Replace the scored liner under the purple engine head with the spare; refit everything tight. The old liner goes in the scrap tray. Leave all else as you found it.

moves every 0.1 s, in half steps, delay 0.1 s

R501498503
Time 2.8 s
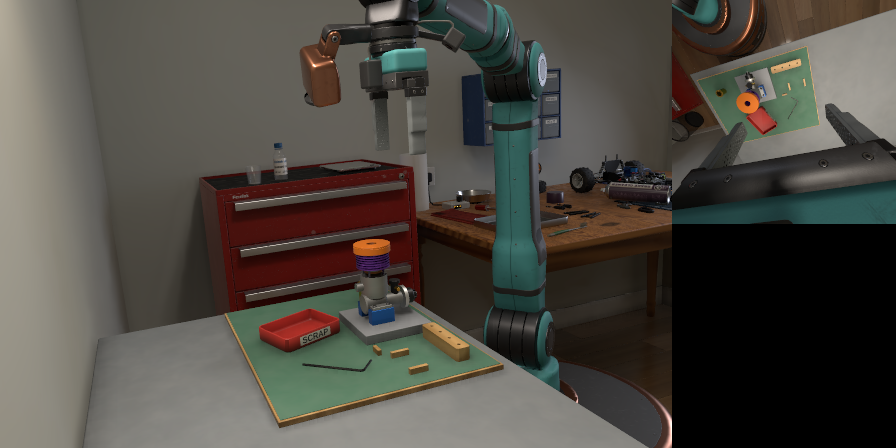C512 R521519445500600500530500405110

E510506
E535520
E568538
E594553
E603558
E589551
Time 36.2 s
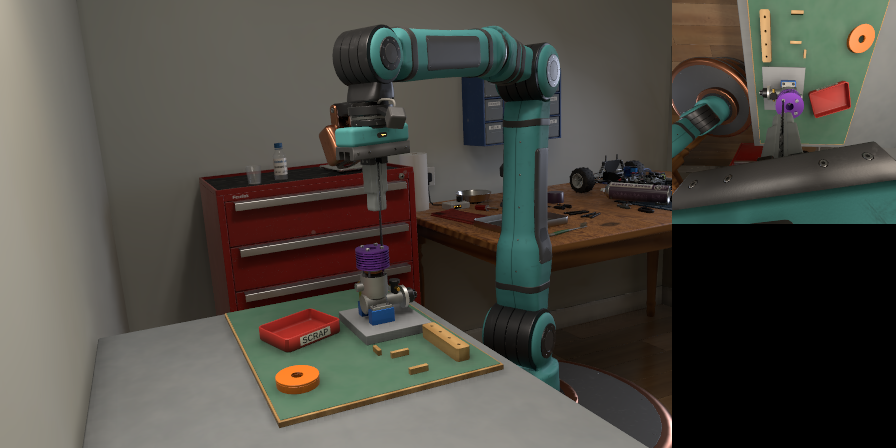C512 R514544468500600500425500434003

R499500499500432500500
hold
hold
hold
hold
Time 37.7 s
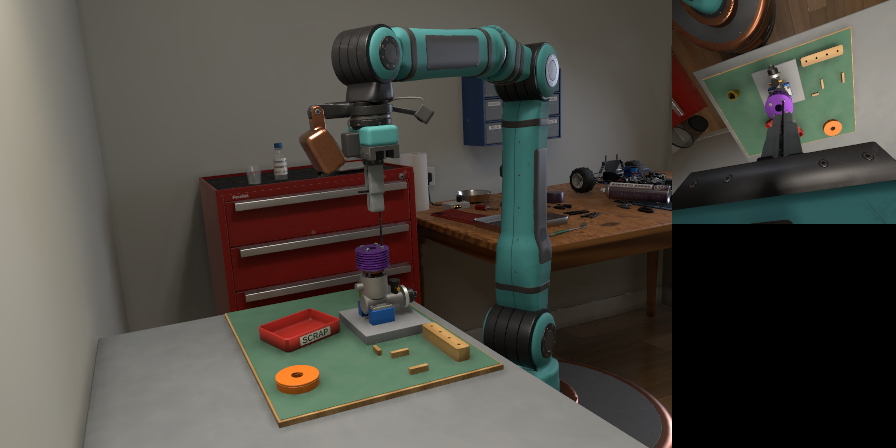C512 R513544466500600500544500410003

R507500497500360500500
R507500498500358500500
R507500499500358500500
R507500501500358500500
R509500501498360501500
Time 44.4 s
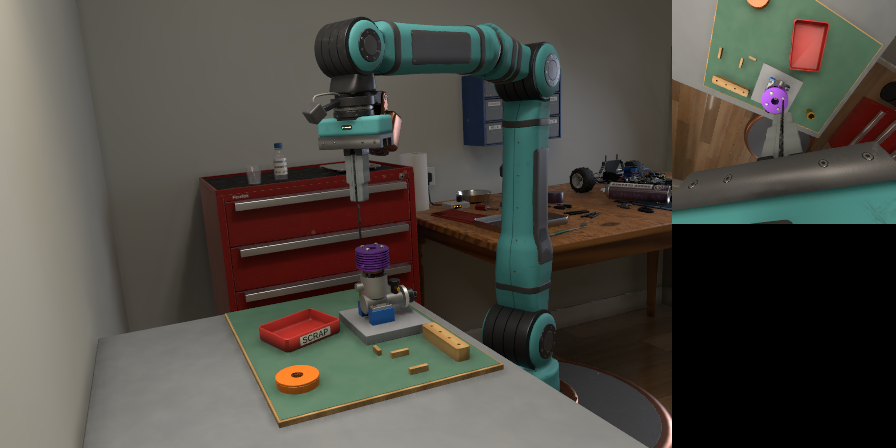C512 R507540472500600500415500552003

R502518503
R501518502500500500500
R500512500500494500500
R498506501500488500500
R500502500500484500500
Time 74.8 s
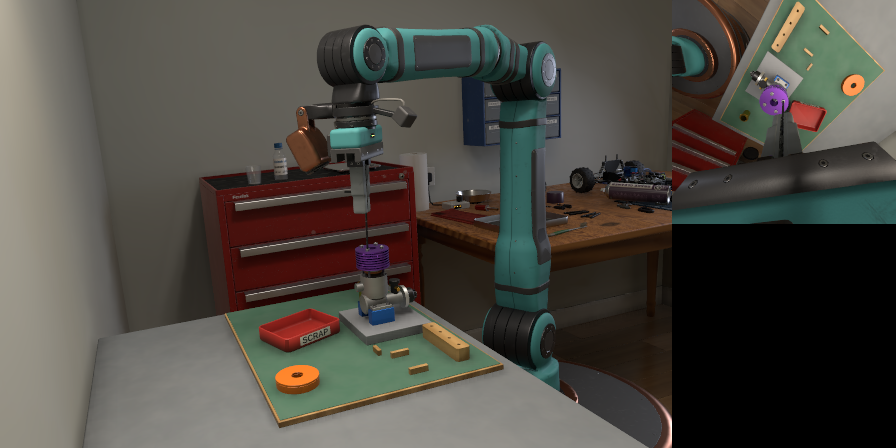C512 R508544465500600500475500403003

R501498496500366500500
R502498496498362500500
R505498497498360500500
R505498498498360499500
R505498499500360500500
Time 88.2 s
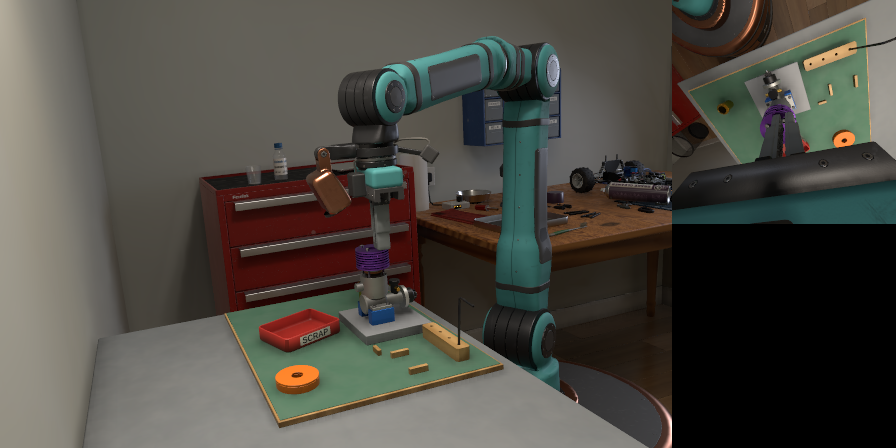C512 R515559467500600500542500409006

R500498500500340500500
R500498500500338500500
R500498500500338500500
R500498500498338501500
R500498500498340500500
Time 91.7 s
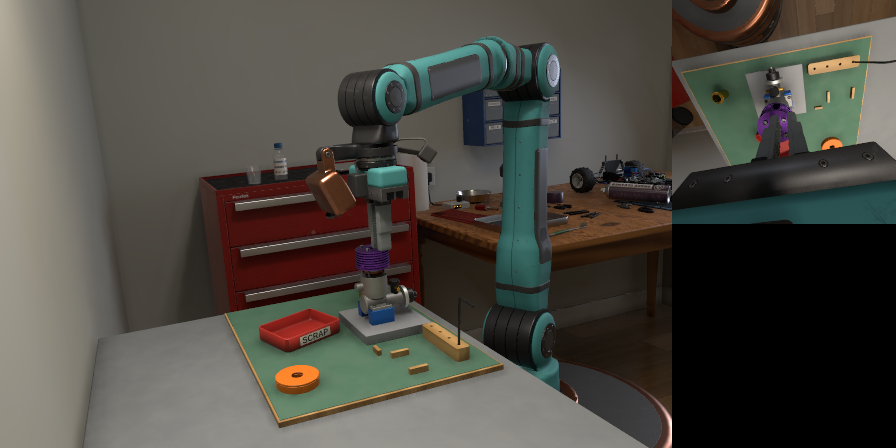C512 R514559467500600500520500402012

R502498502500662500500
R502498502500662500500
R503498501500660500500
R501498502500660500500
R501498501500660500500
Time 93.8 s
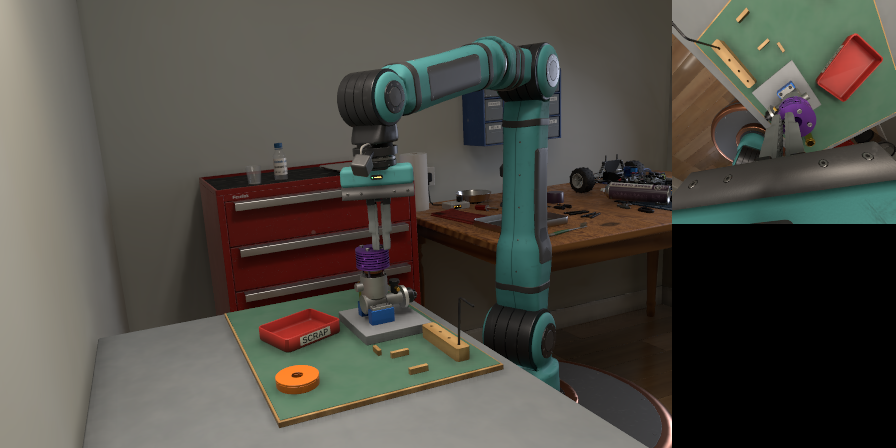C512 R515559467501600500401501487006

R500498502500338502500
R499498502499338502500
R499498502499338502500
R498498501498338501500
R498498501499338503500
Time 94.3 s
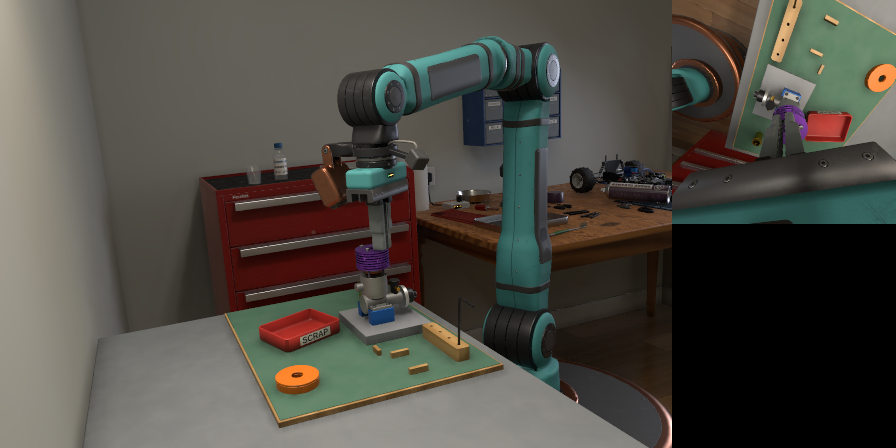C512 R515559467501600500461501408006

R498498501499340502500
R498498500498340502500
R498498500498340502500
R498498499497338501500
R498498499497338501500
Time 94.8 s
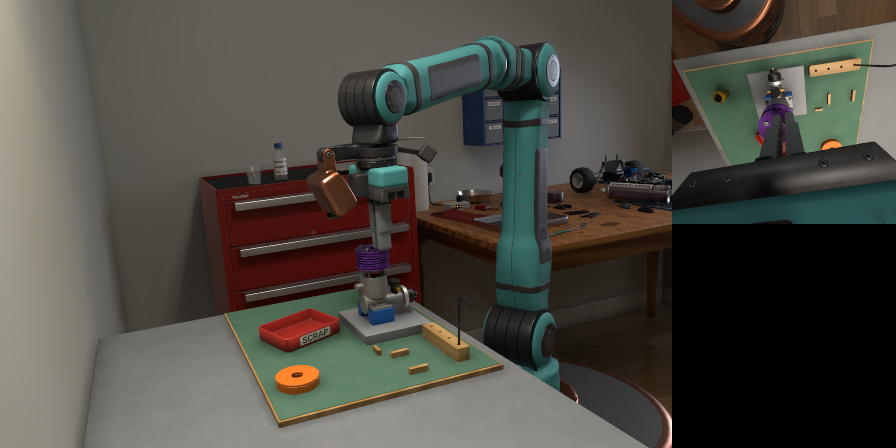C512 R515559467500600501560500420006

R499498499499338501500
R499498498498338501500
R499498498498338501500
R500498498498338500500
R500498498498340500500
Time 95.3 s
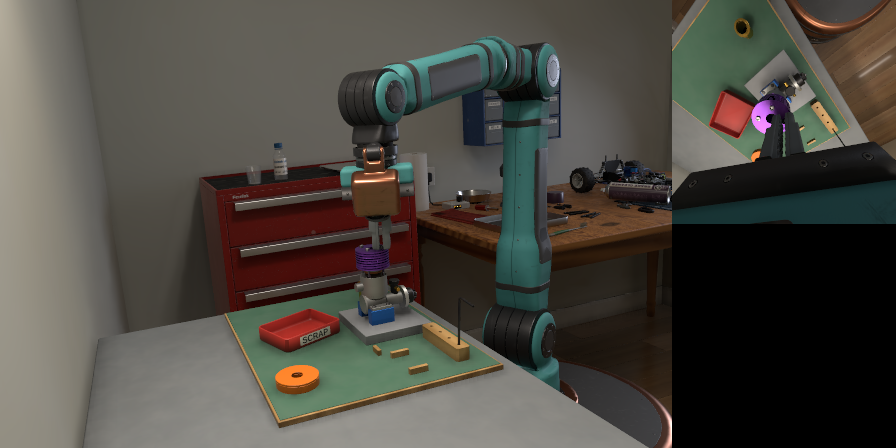C512 R514559467500600500599500511006

R500498498500340500500
R501498498500340500500
R501498498500338500500
R501498499500338500500
R502498499500338500500
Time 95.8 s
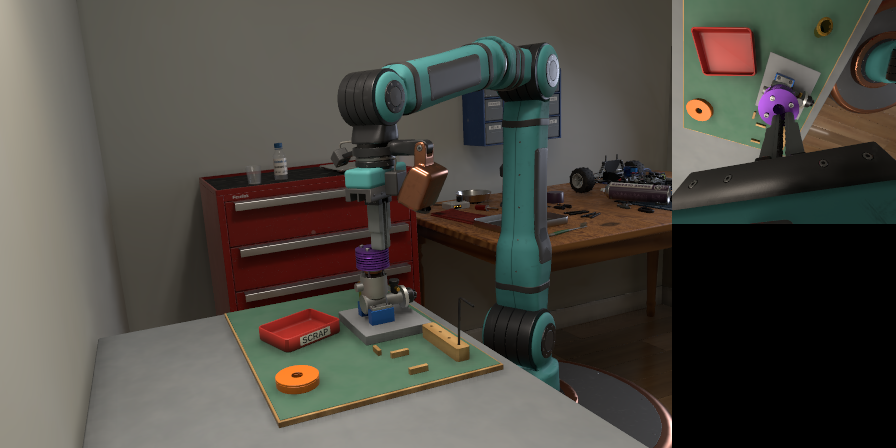C512 R514559467500600500541500591006

R502498499500338500500
R502498500500346500500
R502498500500384500500
R502498501500438500510
R502498501500516500506
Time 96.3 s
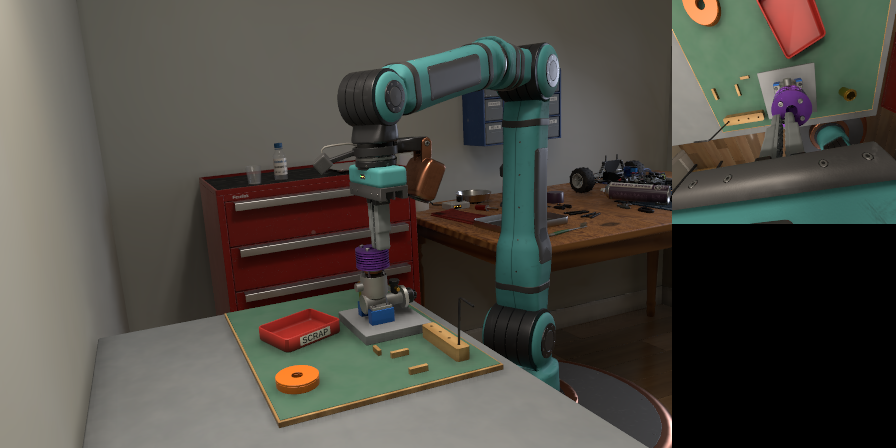C512 R514559467500600500449500586006

R502498501500580500500
R502498501500626500500
R501498503500648500500
R501498502500658500500
R502498502498660500500
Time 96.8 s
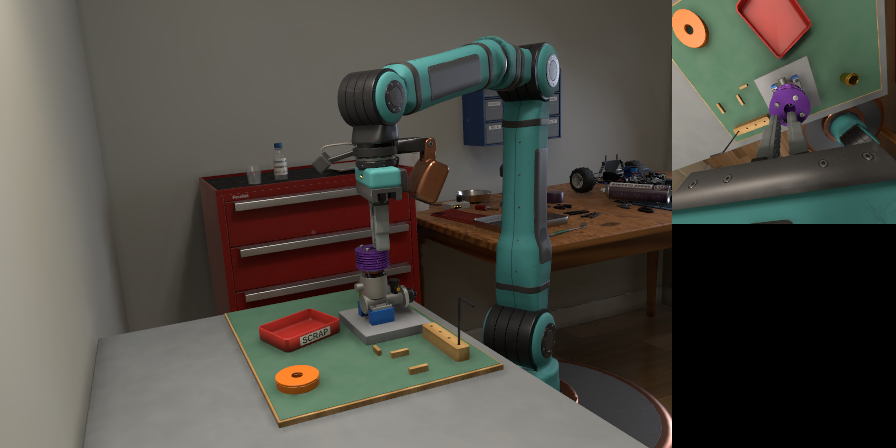C512 R514559467500600500503500600012

R502498502498660500500
R503498501498660501500
R501498502500660500500
R501498501500660500500
R502498501500662500500
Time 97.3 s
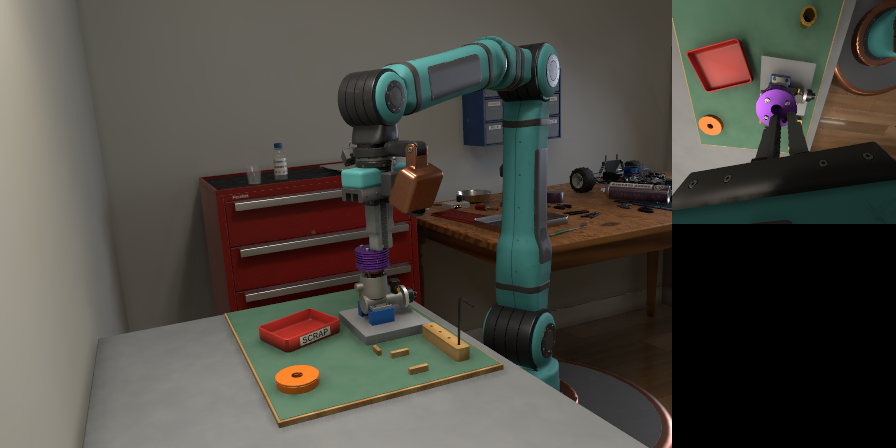C512 R514559467500600500587500548012

R501498503500662500500
R502498502500662500500
R502498502498660500500
R502498501498660500500
R503498501500660500500
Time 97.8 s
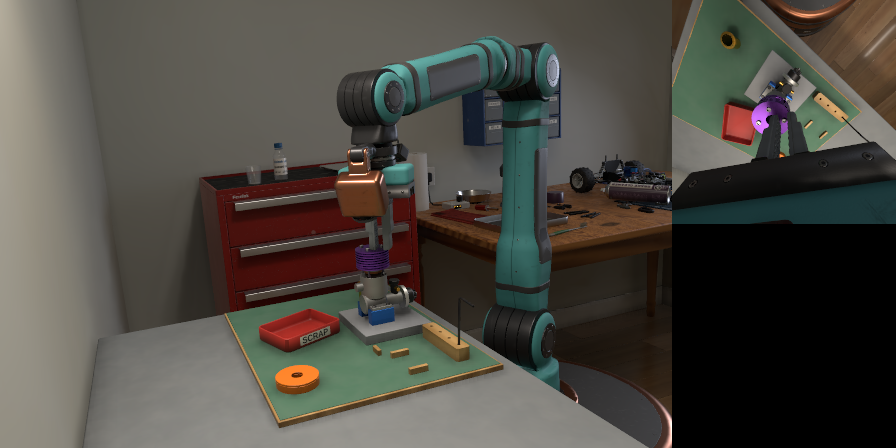C512 R514559467500600500586500449012

R501498502500660500500
R502498501500660500500
R501498503500660500500
R501498503500660500500
R502498502500660500500
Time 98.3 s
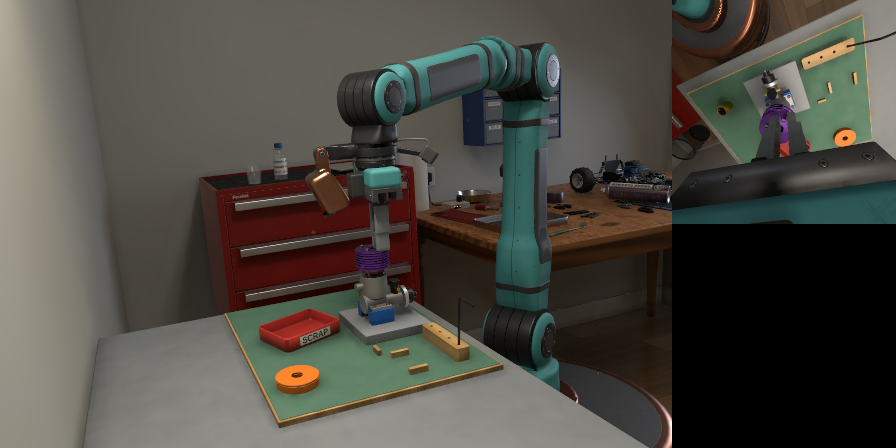C512 R514559467500600499510499400012

R502498502500662500500
R503498501500662500500
R501498502500662500500
R501498501500660500500
R502498501501660498500
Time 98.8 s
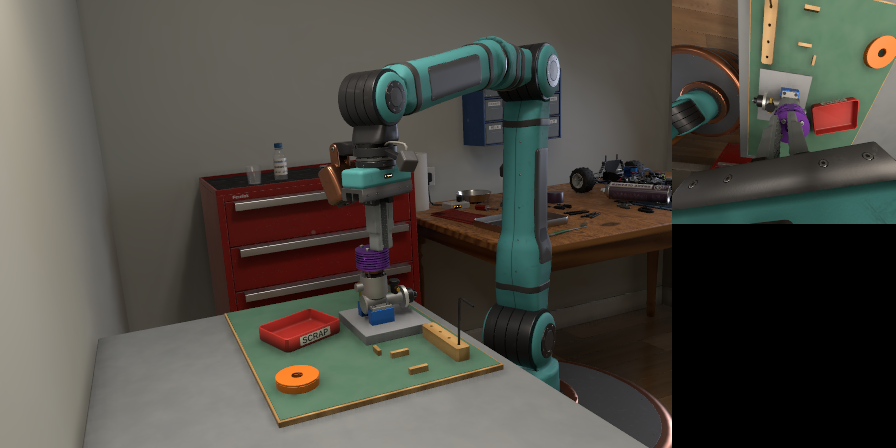C512 R514559467500600499413499450012

R502498501501660498500
R502498500500652498500
R502498502500614500500
R502496502500570500500
hold
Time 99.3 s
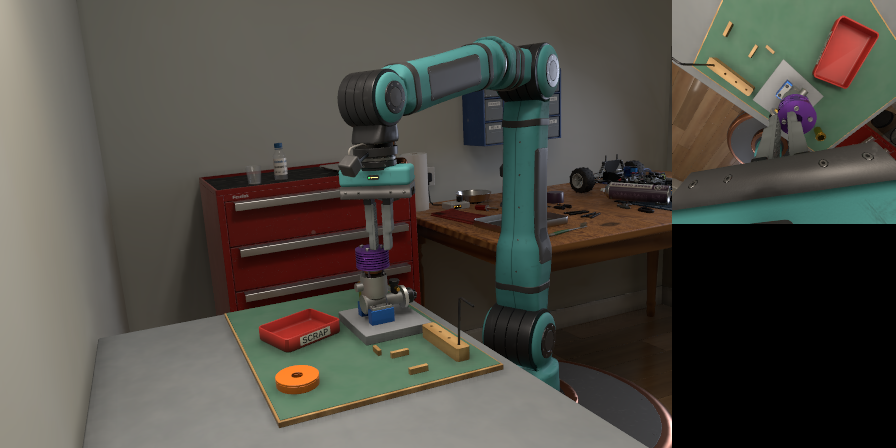C512 R514559467500600500409500541012

R501498502
R501498502
hold
R501498502500492500489
R501498502500452500500
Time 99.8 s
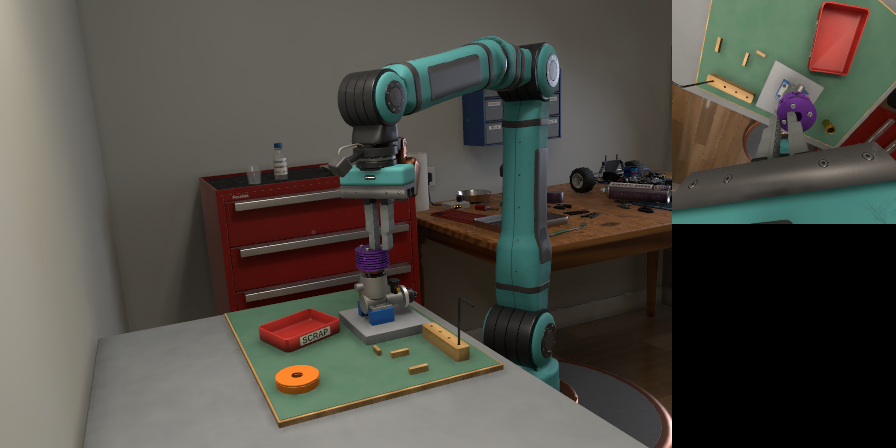C512 R514559467500600500413500549011

R501498502500408500500
R501498502500370500500
R501498502500350500500
R500498502500344500500
R500498502500340502500
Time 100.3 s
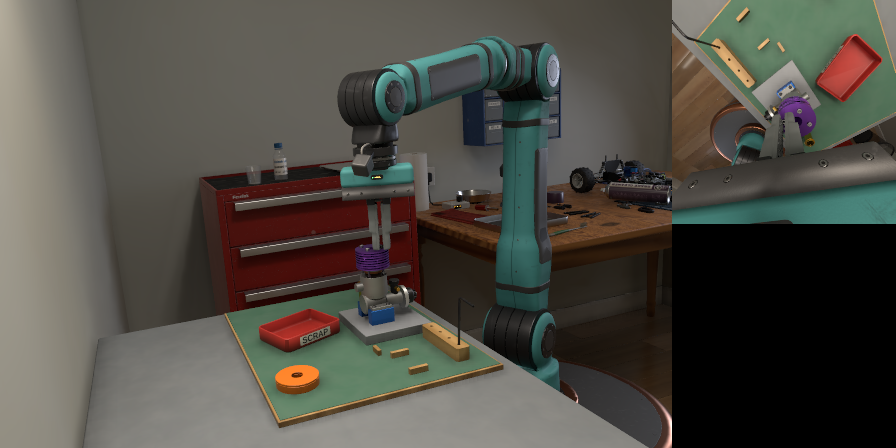C512 R514559467500600500401500486005

R500498502500340502500
R499498502499340502500
R499498502499340502500
R500498500498340501500
R500498500498340501500
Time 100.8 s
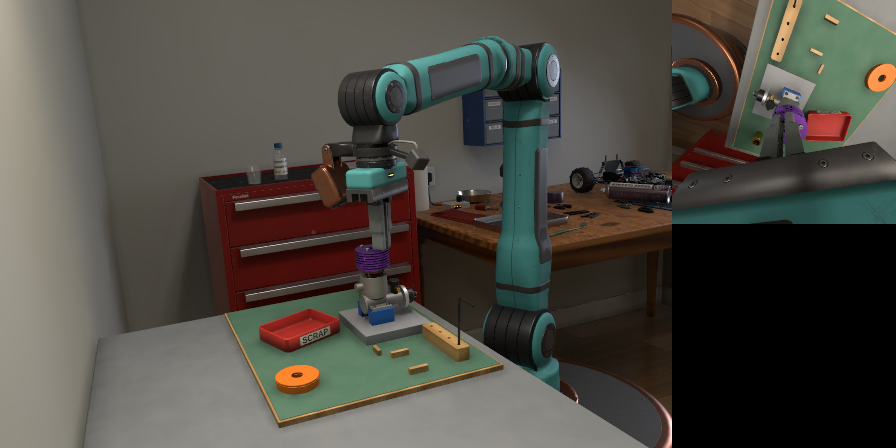C512 R515559467500600500461500408005

R500498500498340501500
R500498500498340500500
R500498500498338500500
R500498500499338502500
R500498500499338502500
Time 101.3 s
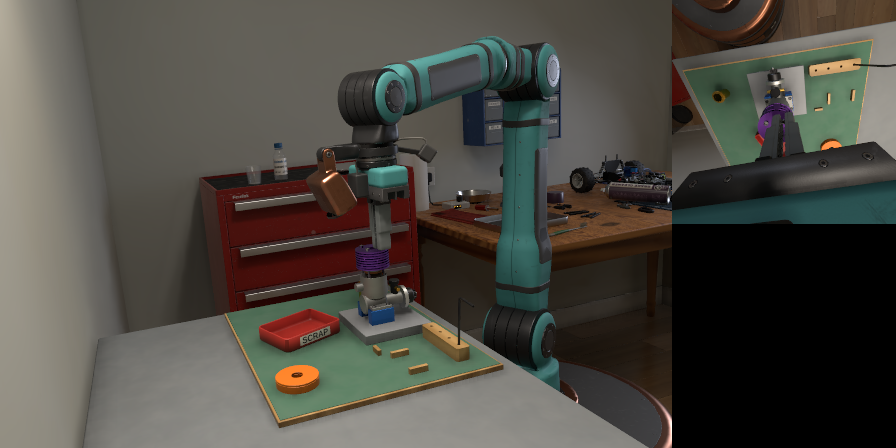C512 R515559467500600500560500420005

R500498500499340501500
R500498500498340501500
R500498500500340500500
R500498500500340500500
R500498500500340500500
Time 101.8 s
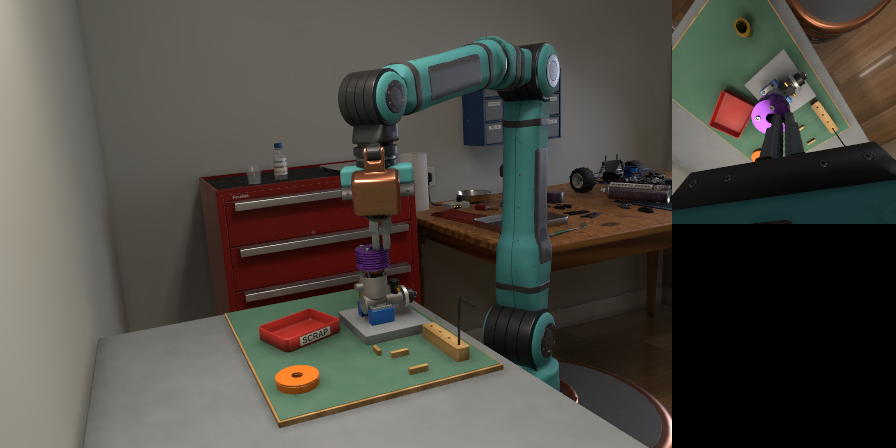C512 R514559467500600500599500511005

R500498500500340500500
R501498498500338500500
R501498498500338500500
R501498499500338500500
R502498499500340500500
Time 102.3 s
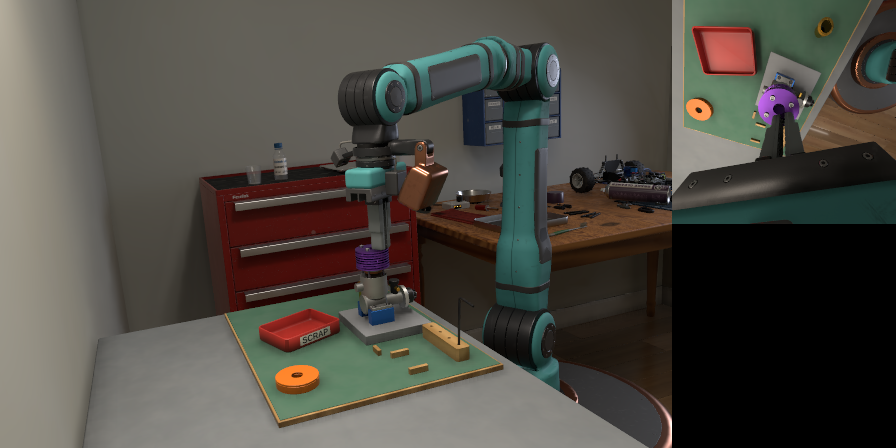C512 R514559467500600500540500592005

R502498499500340500500
R502498500500348500500
R502498500500386500500
R502498501500438500510
R502498501500514500506
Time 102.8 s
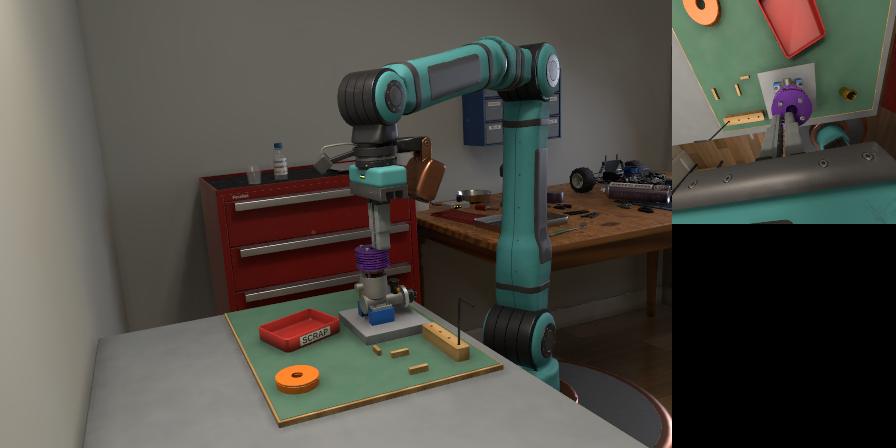C512 R514559467500600500450500586005

R502498501500580500500
R502498501500628500500
R501498503500650500500
R501498502500658500500
R502498502500660500500
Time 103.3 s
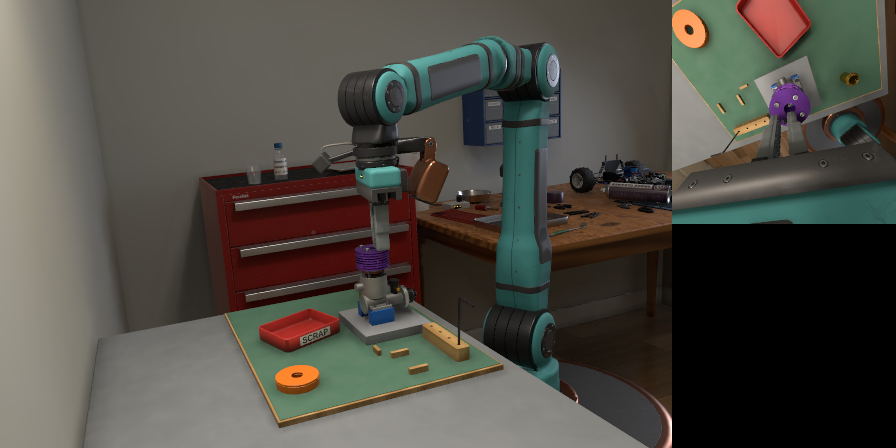C512 R514559467500600500503500600011

R502498502500660500500
R503498501498660501500
R501498502498660501500
R501498501499662501500
R501498503500662500500
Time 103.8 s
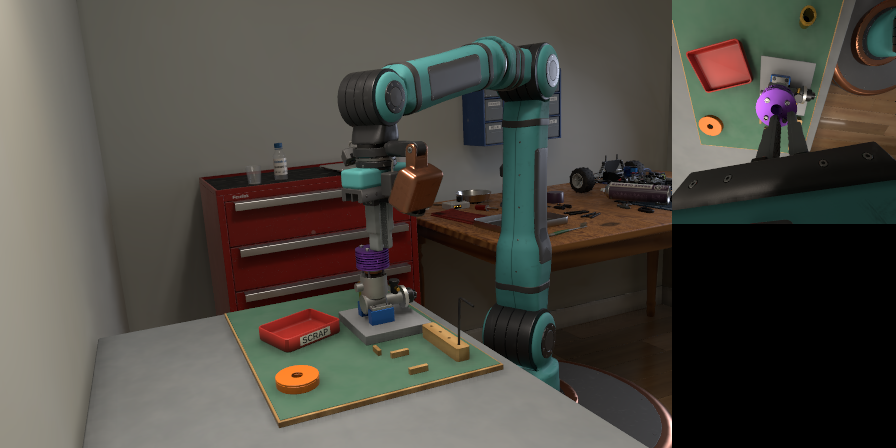C512 R514559467500600500588500548011

R501498503500662500500
R502498502498660500500
R502498502498660500500
R502498501498660500500
R503498501500662500500
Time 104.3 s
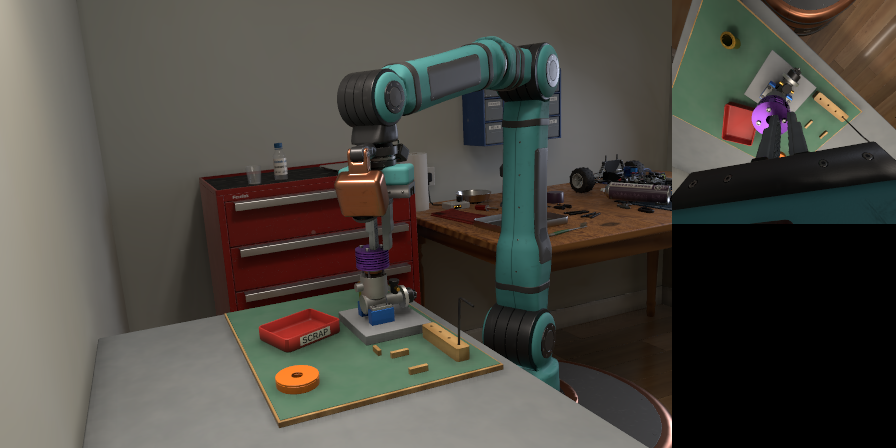C512 R514559467500600500586500448011

R501498502500662500500
R502498501500662500500
R502498501500660500500
R501498502500660500500
R502498502500660500500
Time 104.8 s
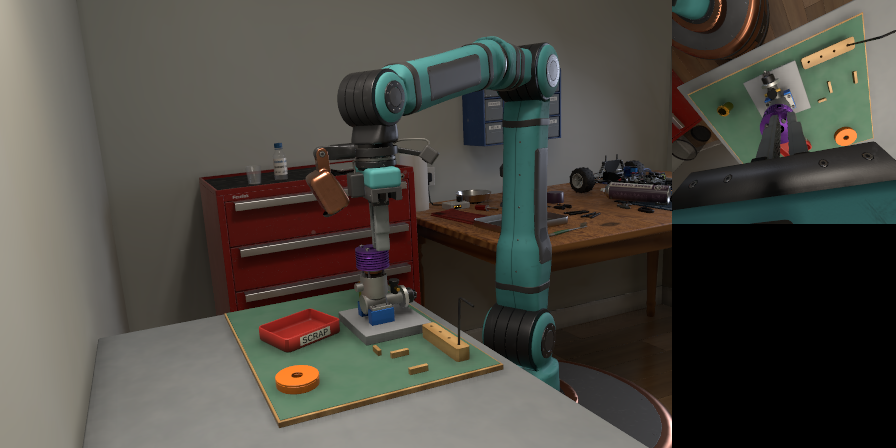C512 R514559467500600500498500400011

R502498502500660500500
R503498501500662500500
R501498502500654500500
R501498501500616500500
hold
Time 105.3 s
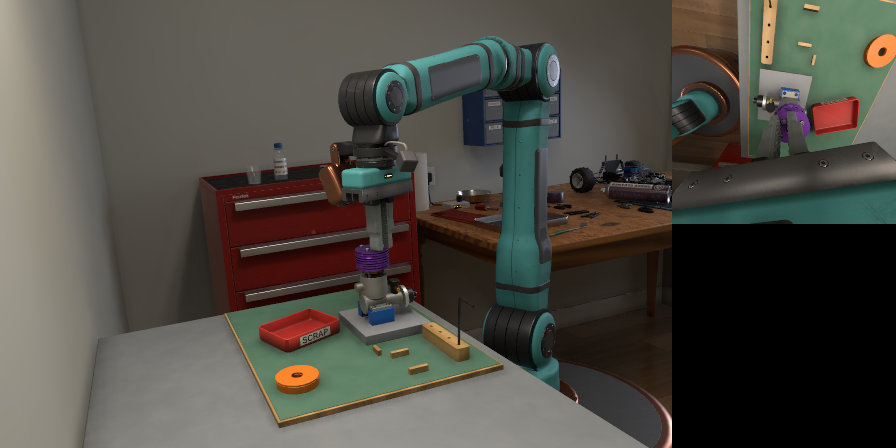C512 R514559467500600500413499450011

hold
hold
hold
hold
R502496501500454500489
